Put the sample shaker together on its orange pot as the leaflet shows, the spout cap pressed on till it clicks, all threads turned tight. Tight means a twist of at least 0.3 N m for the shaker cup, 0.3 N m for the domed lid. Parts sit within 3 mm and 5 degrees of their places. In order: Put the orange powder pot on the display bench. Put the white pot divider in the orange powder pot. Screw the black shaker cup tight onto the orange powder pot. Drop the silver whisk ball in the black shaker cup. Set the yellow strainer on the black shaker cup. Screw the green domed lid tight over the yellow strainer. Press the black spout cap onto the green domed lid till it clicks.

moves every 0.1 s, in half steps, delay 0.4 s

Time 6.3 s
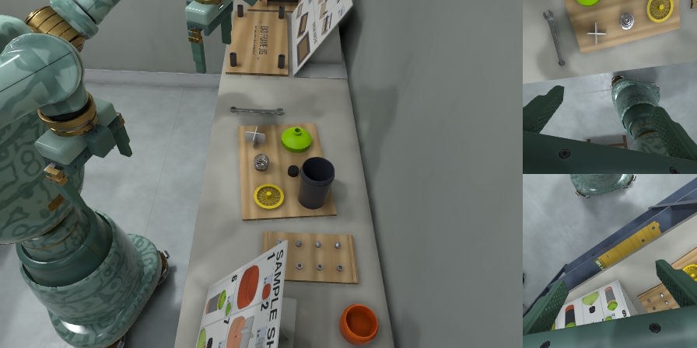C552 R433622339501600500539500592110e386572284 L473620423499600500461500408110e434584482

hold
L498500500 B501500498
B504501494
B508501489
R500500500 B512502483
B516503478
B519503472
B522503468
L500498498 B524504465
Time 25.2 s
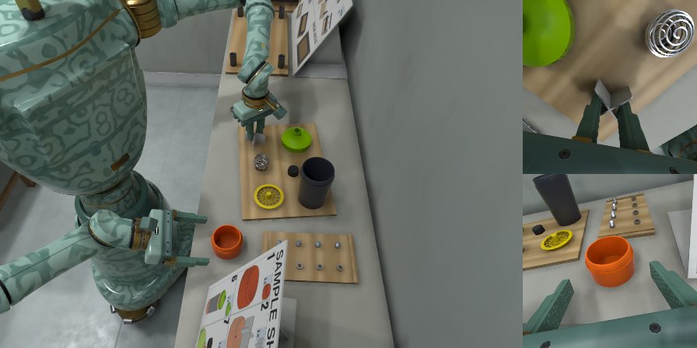C552 R470687345592538513514500401096e375637289 L495690430500600500417500444021e491617500

L489440443
L484468413
L482486395
L482490393
L482490393
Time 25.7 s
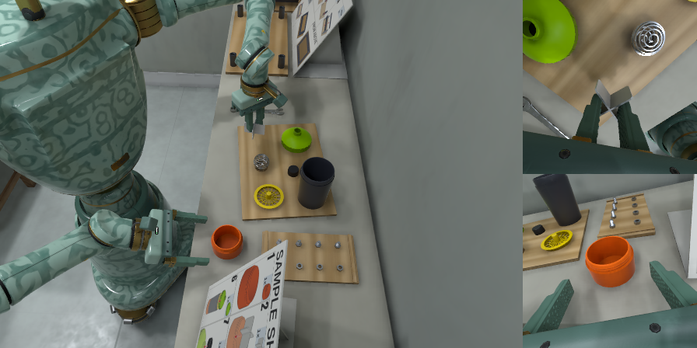C552 R470687345592538513514500401096e375637289 L494677426500600500418500443021e491613500

L480492394498500498500
L482496393
L482498393
L482500393
L482502393
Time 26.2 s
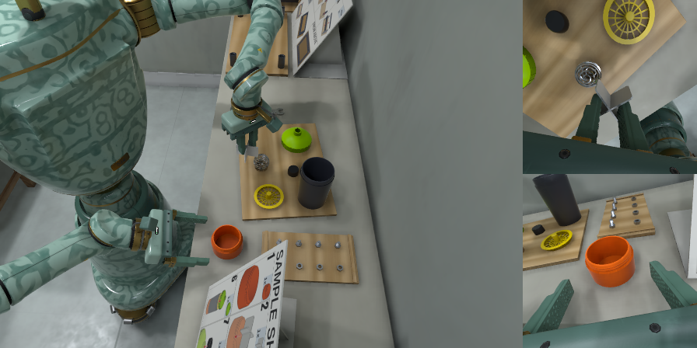C552 R470687345592538513514500401096e375637289 L490674399499600501417500443021e499608474

L482506393
L482506393
L482506395
L485506401
L487504423
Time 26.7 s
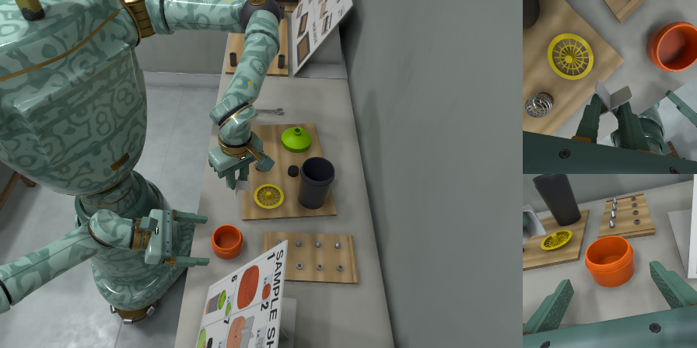C552 R470687345592538513514500401096e375637289 L485674372500600501418500443021e497607445

L492502451
L497500478
hold
hold
hold
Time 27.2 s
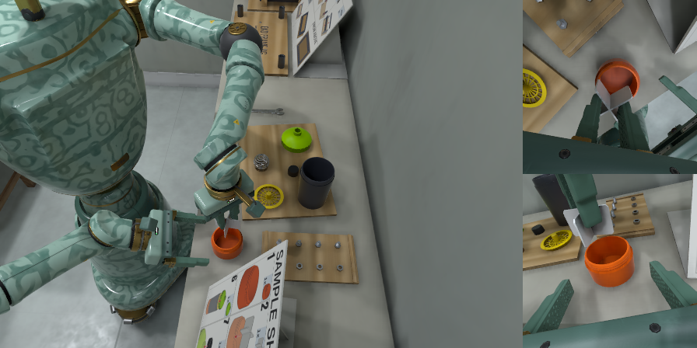C552 R470687345592538513514500401096e375637289 L480675348500600501418500443021e487610421

L500500500
hold
L498506500
L496518500
L496526500
L496526498
L498528500
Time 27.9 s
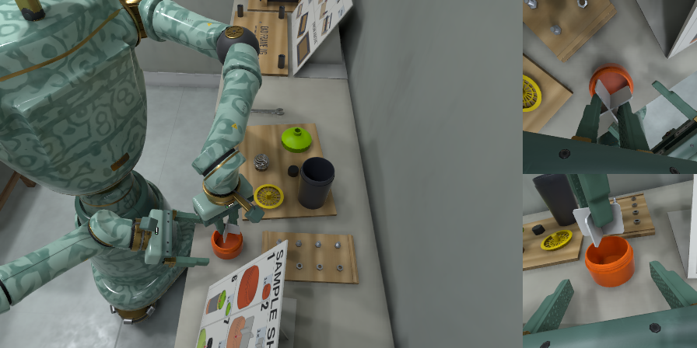C552 R470687345592538513514500401096e375637289 L480676346500600500418500443021e485611419

L498532500
L500536500
L500538500
L500534500
L498528500
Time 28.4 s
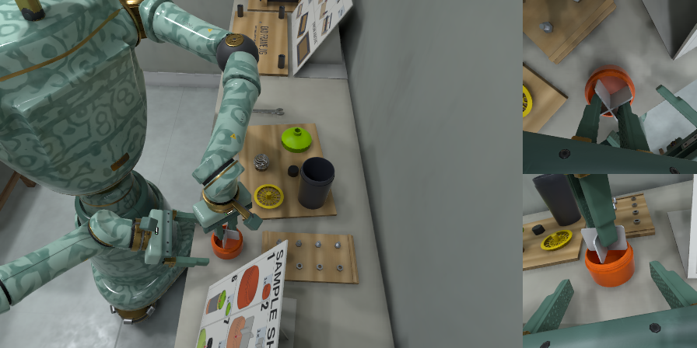C552 R470687345592538513514500401096e375637289 L480683346500600500418500443021e485615418

L498516500500500500510
L500506502500500500508
hold
hold
hold
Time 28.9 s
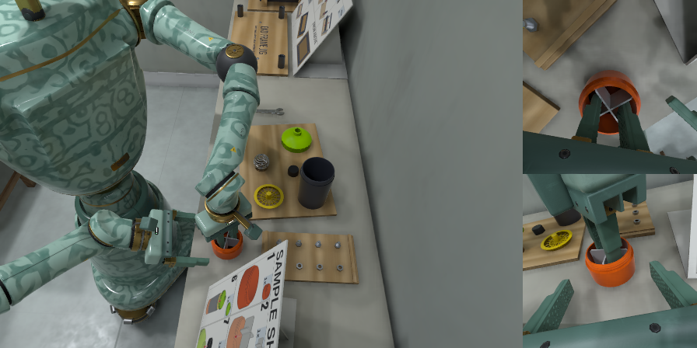C552 R470687345592538513514500401096e375637289 L480691346500600500418500443021e485621417

hold
L498468500
L502436502500500500508
L522422516500496500500
L544428531500490500522
L566440545500486500500
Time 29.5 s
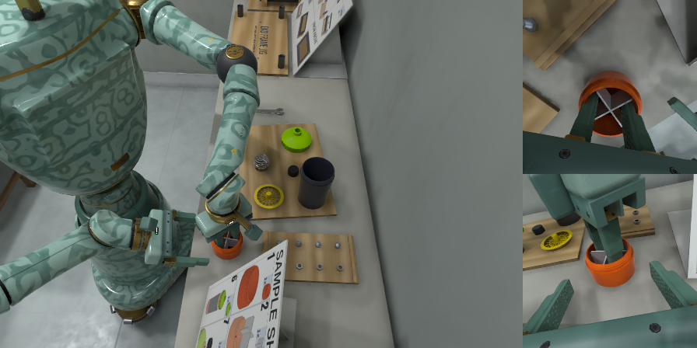C552 R470687345592538513514500401096e375637289 L480692346500600500418500443029e485621418

L578450551500486500535
L583454555500486500500
L583454557502484500513
L585456557502484500500
L585460557500484500514
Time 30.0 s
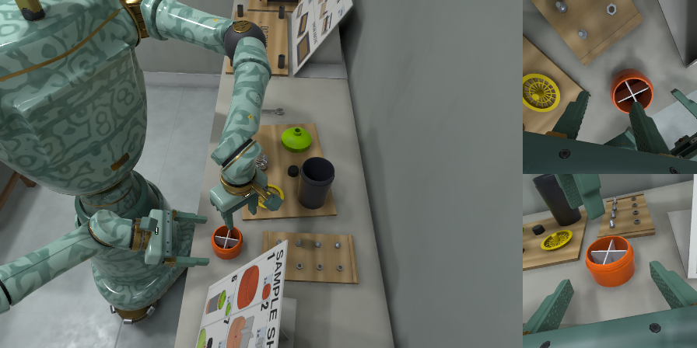C552 R470687345592538513514500401096e375637289 L490674353500600499422500438064e489611424

L587466556500484500500
L589472558500484500514
L589480556500484500500
L583486555500486500505
L563494543502488500500
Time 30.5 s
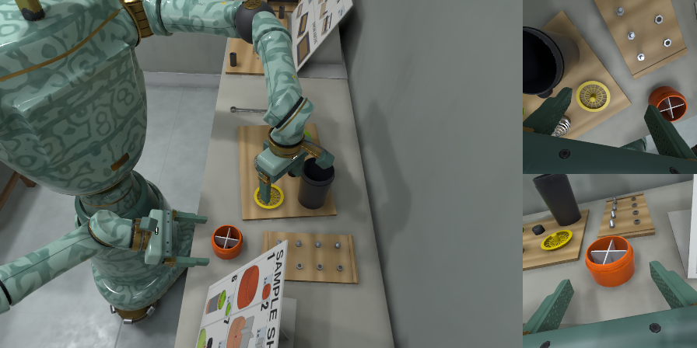C552 R470687345592538513514500401096e375637289 L512663367500600500431500427091e494606437

L541498527500492498500
L520500514500496498500
L507498505
hold
hold
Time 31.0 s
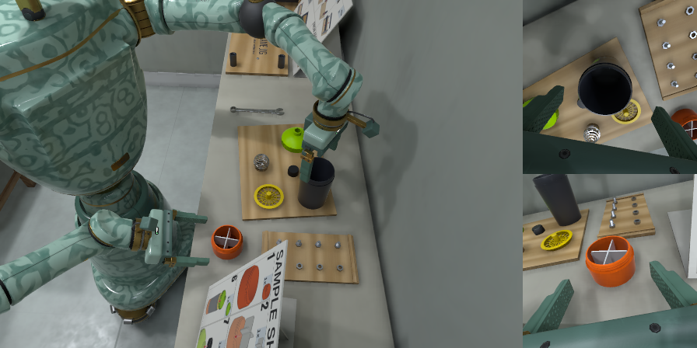C552 R470687345592538513514500401096e375637289 L532660379499600500440499420110e496605443

R514508502 L494514499
R529516505 L492530499e502508504
R543520505 L492552499
R547518505 L492560499
R543514505 L494554499
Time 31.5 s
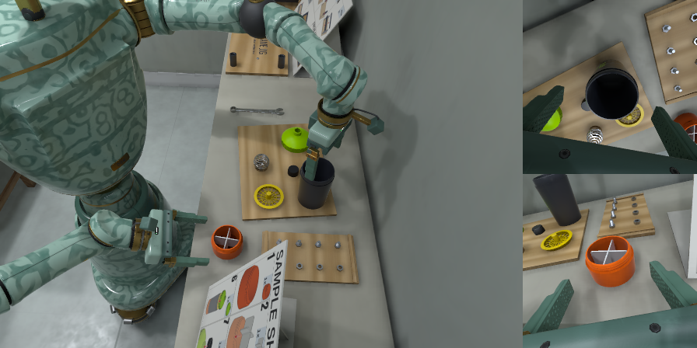C552 R470687345592538513514500401096e375637289 L534660381500600500442500419110e497606444

R533508506 L498538500
R519502504 L498518500
hold
hold
R498498500500500500473
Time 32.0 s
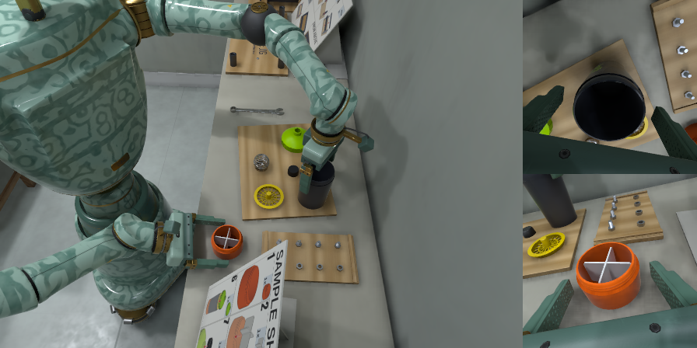C552 R480691346592538513514500401096e383640292 L533672381500600500442500419110e497611445

hold
hold
hold
L500498500500500500460
R498502502 L500500500500500500460
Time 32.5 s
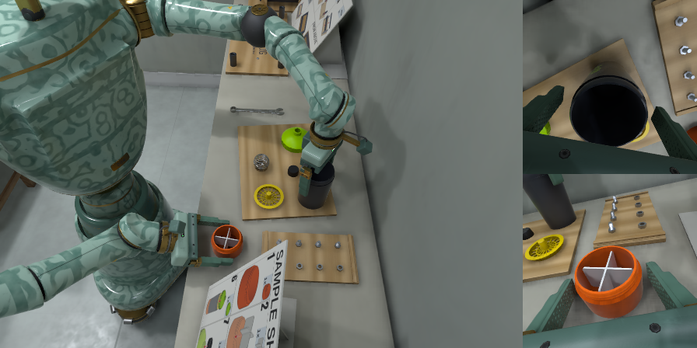C552 R483692346592538513514500401074e385640293 L532674381500600500441500419110e497612445

L498496500500500500460
R498504500 L498482500500496500460
L494464497500492500490
L470450481500482500490
L441446463500472500490
L419456447500464500500
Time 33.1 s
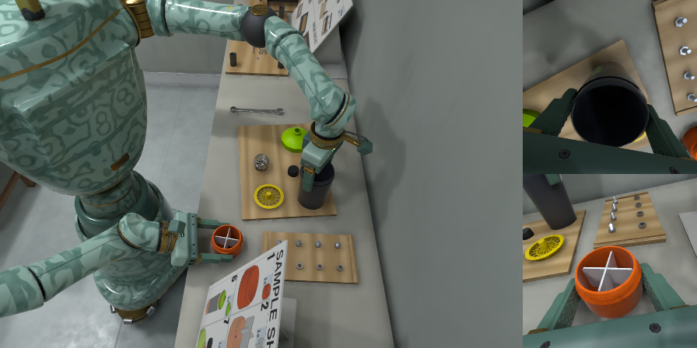C552 R483692346592538513514500401072e385640293 L532674381500600500441500419081e497612444

L407472440500460500500
L402482437500460502500
L402486437500460502500
L402490437500460502500e470466447
L402494435500460500500
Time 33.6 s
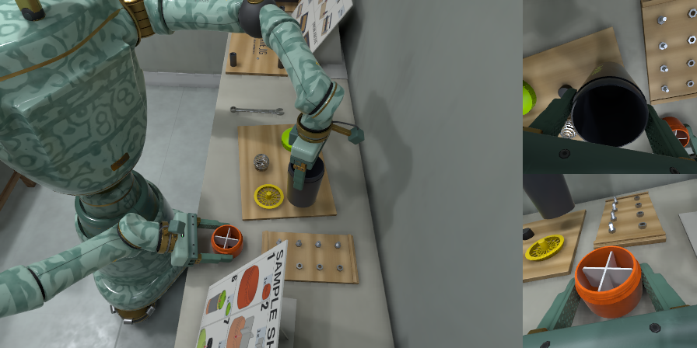C552 R483692346592537513514500401071e385640293 L522663374501600500458500409081e496604442

L402496435500460500500
L408498440498462500500
L430498454498470500500
L454498469498482500500
L478498486500492500500
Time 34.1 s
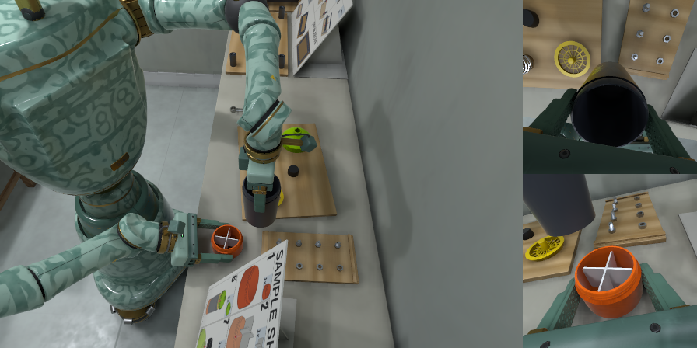C552 R483692346592537513514500401071e385640294 L499660359500600500490500401081e489596429

hold
L500500500
hold
hold
L498510498
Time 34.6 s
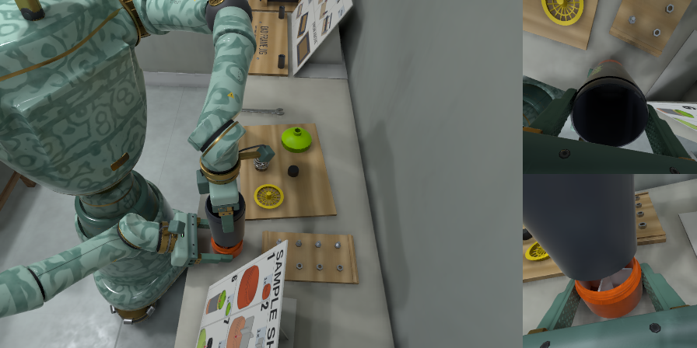C552 R483692346592537513514500401071e385640294 L481660347500600500516500401081e481593419

L496522498
L496528498
R500504500500500500490 L498524498
R500504500500500500490 L500520500
R500504500500500502490 L500516500498502500500
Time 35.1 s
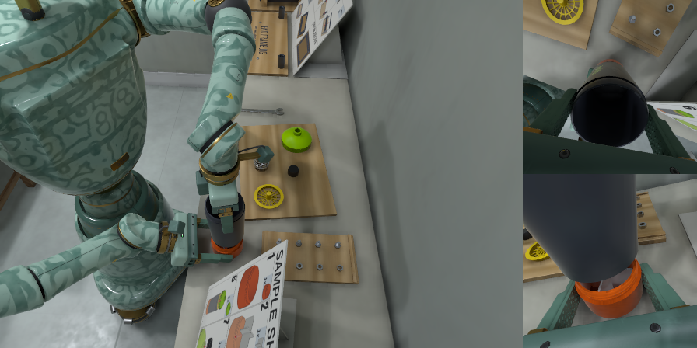C552 R482692346592537513514500401071e385640294 L481661346500600500516500401081e481594418

R498504500500500502490 L502510500500516500500
R498504500500500502490 L502510500500538500500
R498504500500500502490 L502510500500568500500
L500510500500592500500
L502510500500608500500
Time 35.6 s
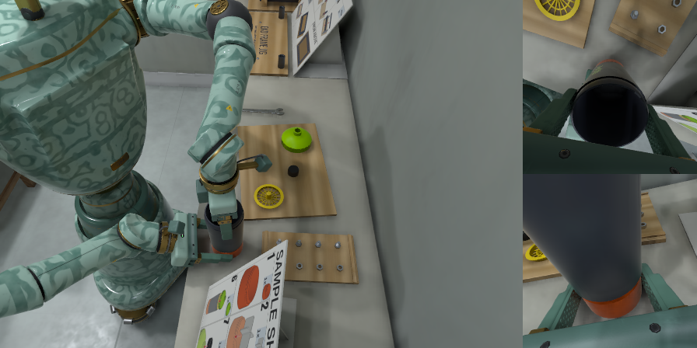C552 R483692346592537513514500401069e385641294 L480666346500600500515500401081e482597418

L502508500502612500500
L502508502502612500500
L502508502502612500500
L502508502502614498500
L502508502502614498500
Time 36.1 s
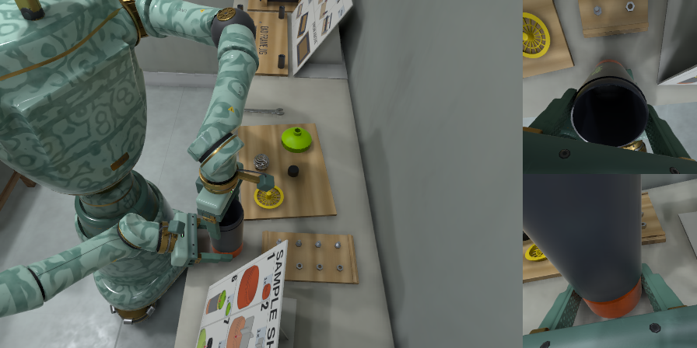C552 R483692346592537513514500401069e385641294 L480666346500600499454500411081e484602419

L504506502502614498500
L504506502502614496500
L504506502502612496500
L506506499502612496500
L506506499500612496500
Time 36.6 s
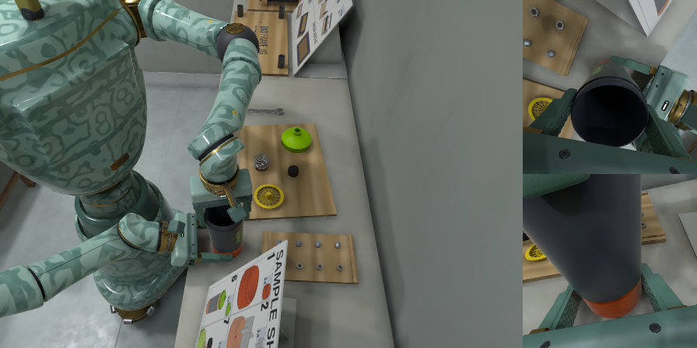C552 R483692346592537513514500401069e385641294 L480667346499600499400499491081e486611419

L506504499500614496500
L506504499500614496500
L506504499500612496500
L506504499498612498500
L506504499498612498500
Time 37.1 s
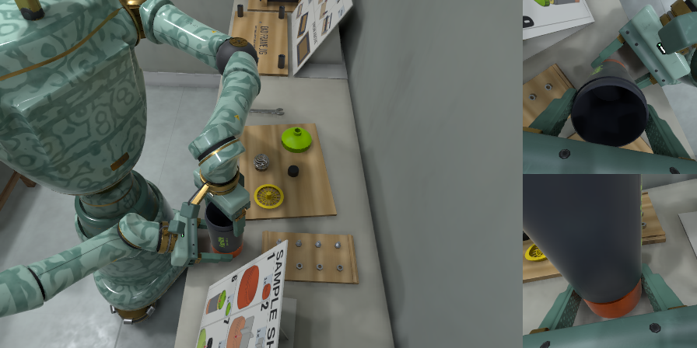C552 R483692346592537513514500401069e385641294 L479667346498600501439499579081e485618418

R498504502 L506504499500614498500
L504504498500614498500
L504502500500612498500
R498504502498498500500 L504502500500612498500
L504502500500612496500
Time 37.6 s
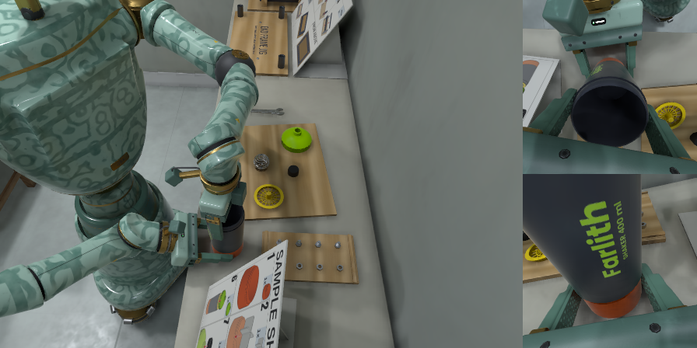C552 R483692346592538513514500401069e385640294 L480667346499600500534500594081e484625417

L504502500502612496500e496510496
L504502500502612496500e500500498
L506502499502606496500
L506502499500584496500
R496504502 L504500498499558494500
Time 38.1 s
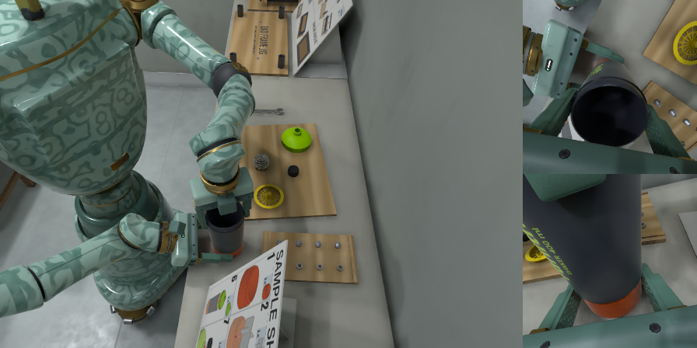C552 R483692346592537513514501401069e385641294 L480667346498600500595501532081e481632416

L504500498499530494500
R496504502
hold
L504500500
hold
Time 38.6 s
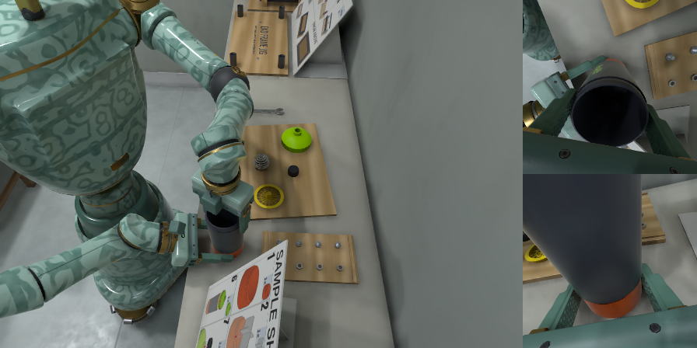C552 R483692346592537513514501401069e385641294 L480667346498600501584502446081e480634415

hold
L504500498498500496514
hold
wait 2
L500498502500498498500
L500498502500484500500
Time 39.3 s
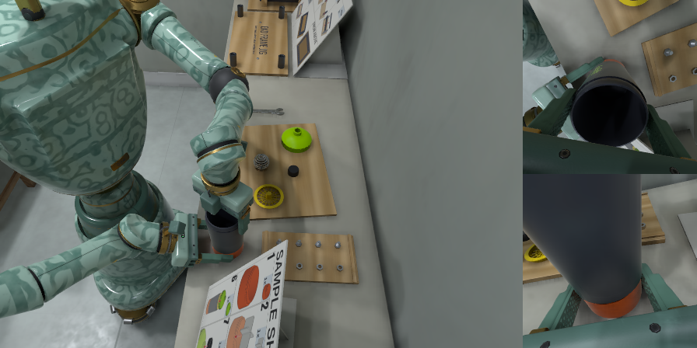C552 R483692346592537513514500401069e385641294 L480667346498600501581502442082e480634415

L500498502500466500500
L500500500498436500500
L498500500498410500500
L498500500498396500500
L500498502498392500500
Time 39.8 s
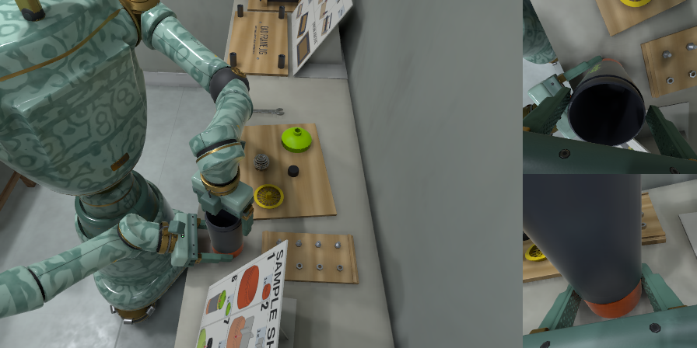C552 R483692346592537513514500401069e385641293 L480667346500600500586500448095e480634415

L500498502498392502500
L498498500498392502500
L498500500498390502500
L500500502500390500500
L500498502500392500500
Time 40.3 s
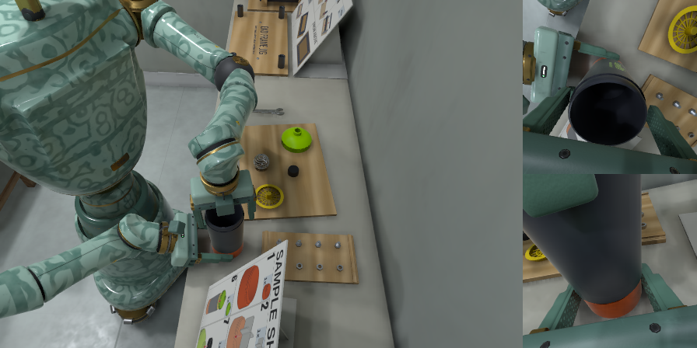C552 R483692346592537513514500401069e385641293 L480668346500600500596500529095e483628417

L498498500498392500500e504478502
L498500500498392500500
L498500500498392502500
L500498502498392502500
L500498502498390500500
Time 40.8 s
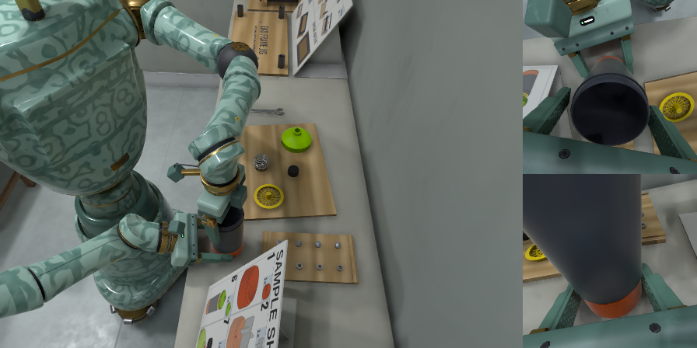C552 R483692346592537513514500401069e385641293 L480667346500600500529500596095e485620418

L498498500500390500500
L498500500500392502500
L500500500498392502500
L500500502498392500500
L498498502500394500500
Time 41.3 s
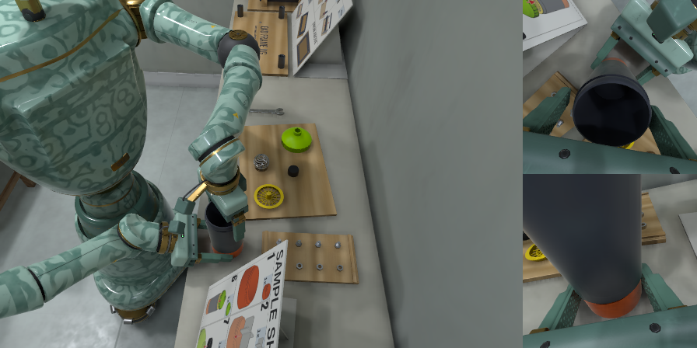C552 R483692346592537513514500401069e385641293 L480667346500600500436500577095e486614419

L498498500500398500500
L500498500500420500500
L500500500498448500475
L500500502498474502500
hold
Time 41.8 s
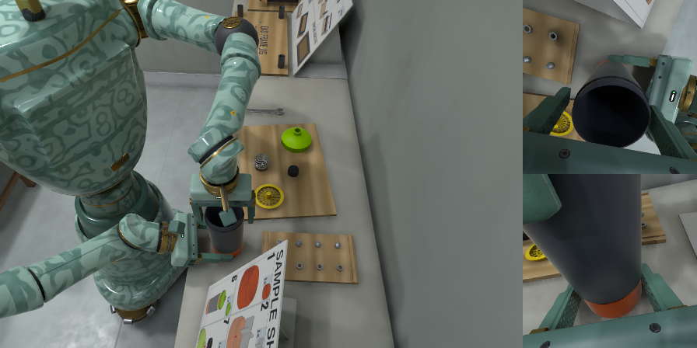C552 R483692346592537513514500401069e385641293 L480667346500600500400500491095e485606419

hold
L500500500
L500502500
L500506500502502500500
L500506502500516500500
